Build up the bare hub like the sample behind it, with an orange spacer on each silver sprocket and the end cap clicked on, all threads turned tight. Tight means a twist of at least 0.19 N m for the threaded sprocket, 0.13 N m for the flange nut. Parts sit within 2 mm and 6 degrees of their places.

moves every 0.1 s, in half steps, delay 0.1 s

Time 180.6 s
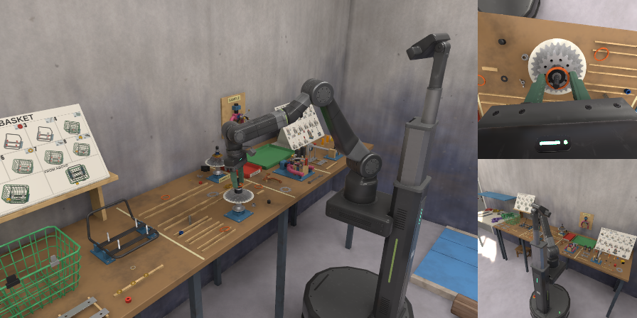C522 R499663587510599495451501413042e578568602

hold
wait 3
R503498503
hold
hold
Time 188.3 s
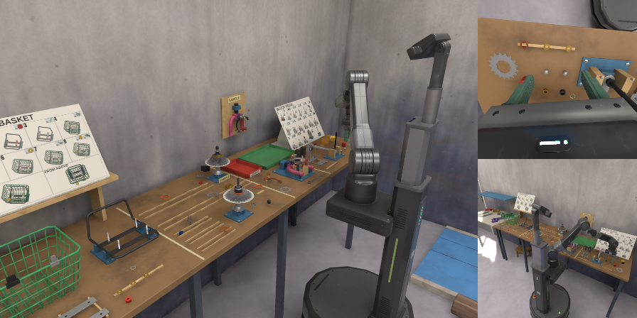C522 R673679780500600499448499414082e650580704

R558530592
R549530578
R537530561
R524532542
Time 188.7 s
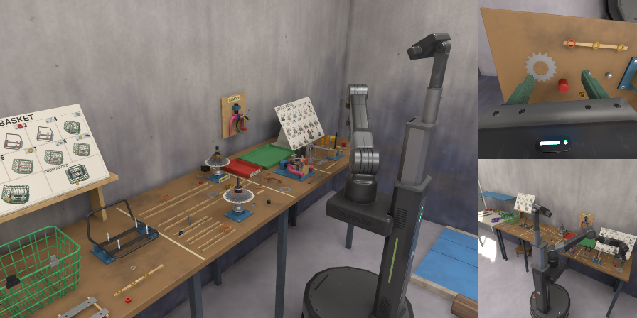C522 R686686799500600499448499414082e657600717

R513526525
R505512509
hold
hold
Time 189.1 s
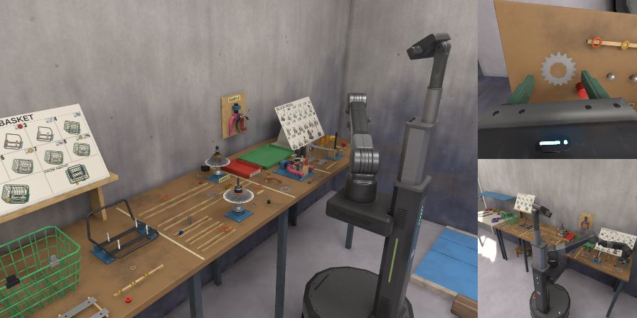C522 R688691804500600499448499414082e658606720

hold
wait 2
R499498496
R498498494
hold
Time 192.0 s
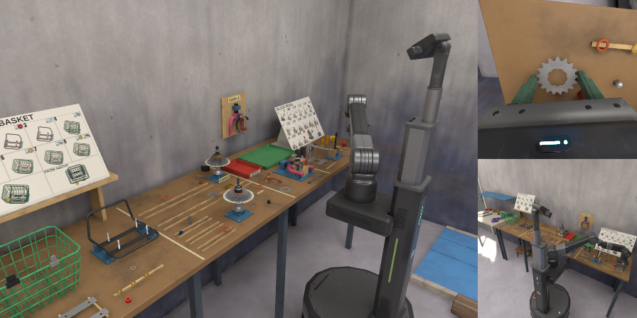C522 R688697804500600500448500414070e658607721

R494430489
R488416483
R474404469
R462398454
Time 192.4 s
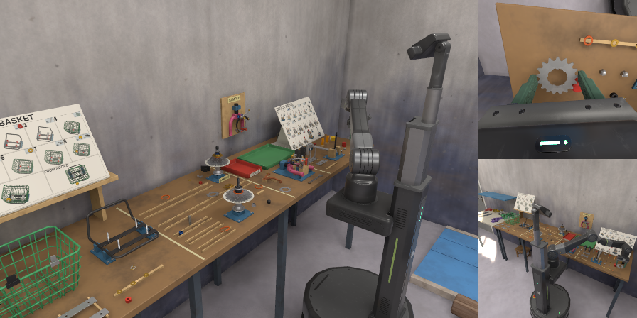C522 R686681801500600500448500414070e655595715

R449404440
R439416431
R431432421
R425444414
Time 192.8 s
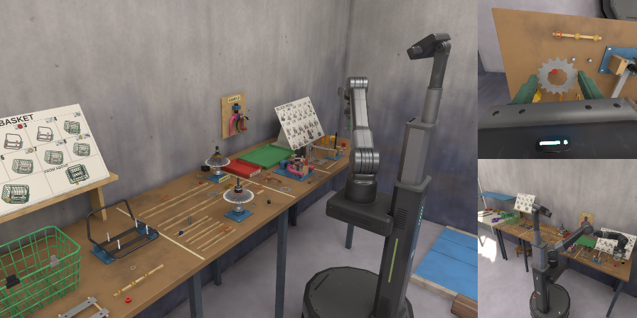C522 R674662788500600500448500414070e648575699

R423458409
R420468408
R418480406
R417488404
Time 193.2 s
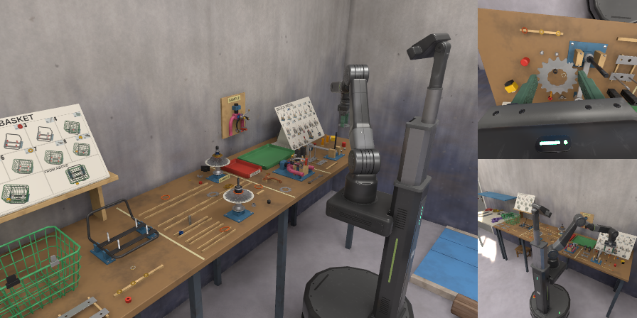C522 R656653768500600500448500414070e640560680

R417494404
R418500406
R418506406
R419508406
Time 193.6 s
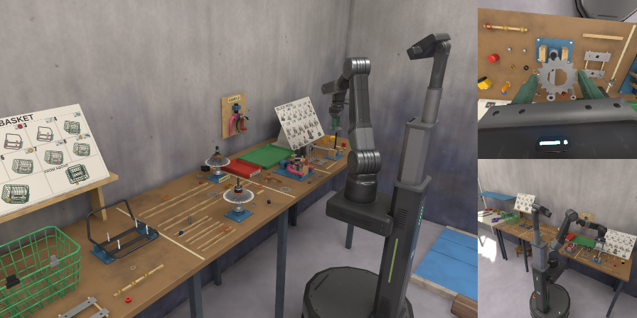C522 R638653748500600500448500414070e635552663

R419512404
R417514404
R418516406
R418518406
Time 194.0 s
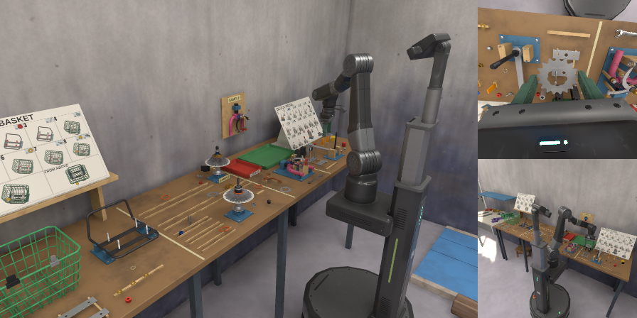C522 R620656727501600500448500414070e632547648

R418518406
R418516406
R418516406
R418514406
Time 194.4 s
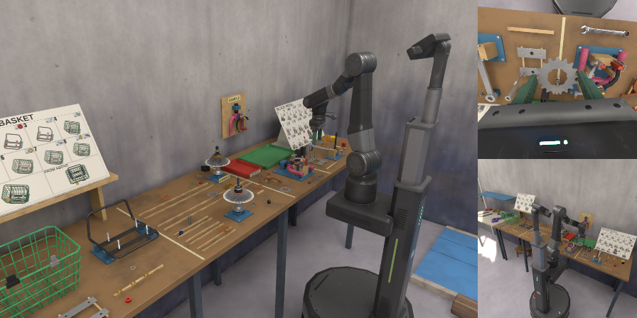C522 R603660706501600500448501414070e631546638

R418510408
R421506409
R429500419
R438494433
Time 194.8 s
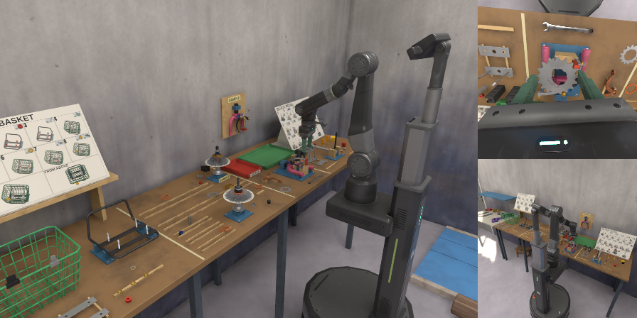C522 R585663686501600500448501414070e631545631

R449492446
R459492457
R477494476
R494496494500498500500
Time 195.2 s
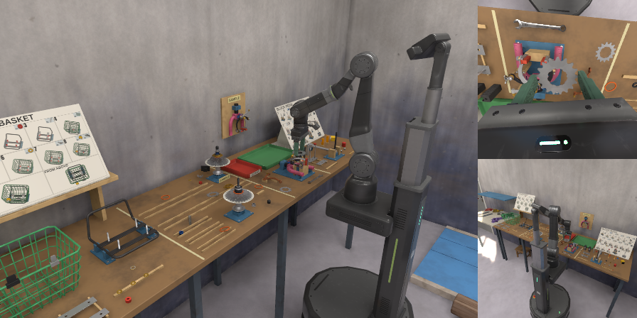C522 R576661675500600500448500414070e631545629

R500498500
hold
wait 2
R501500502
R501500504
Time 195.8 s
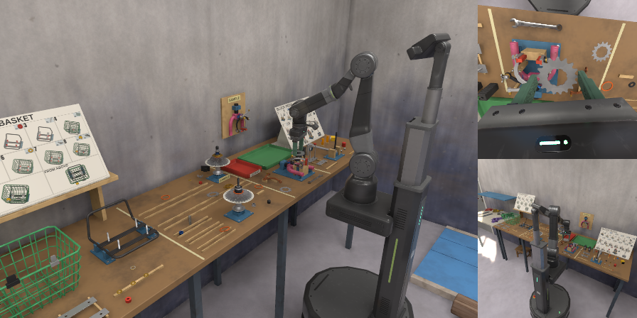C522 R575661675500600500449500414070e631545629

hold
hold
hold
B500503500
B500512500
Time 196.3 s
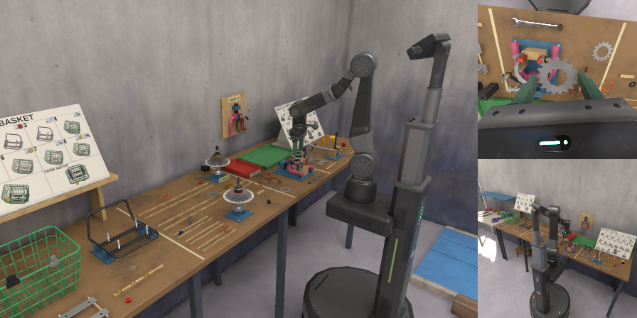C522 R575661676500600500449500414070e631545629

R499500498 B500525499
B500538499
B500548499
B500556499
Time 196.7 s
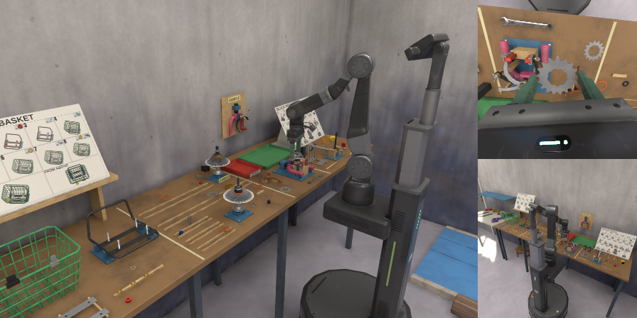C522 R567661666500600500449500414070e621545618

B500561498
B500562498
B500560499
B500556499
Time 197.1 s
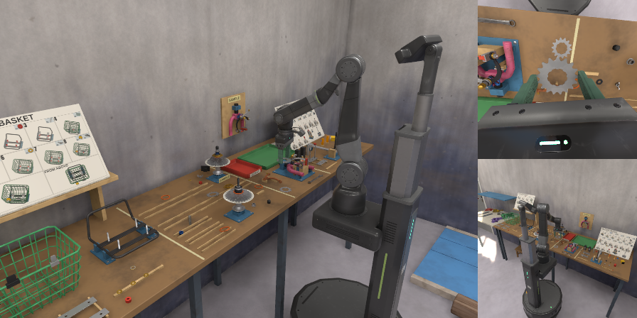C522 R550661646500600500448500414070e604545597

B500549499
B500539499
B500527499
B500515499
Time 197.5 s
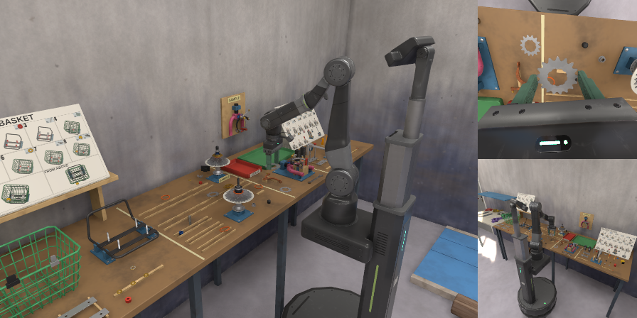C522 R537661631501600501448501414070e592545584

hold
hold
hold
hold
